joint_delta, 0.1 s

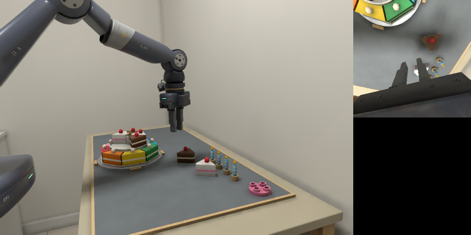R joints -23 56 56 0 69 69, 596 233 158, -1 0 -100, 72 69 0, 25. Torso joints 548. Base. Camera 484 -577 348, 14 97 -19, 99 -15 -5

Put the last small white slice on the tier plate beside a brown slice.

R542560424494513230500 B500500500
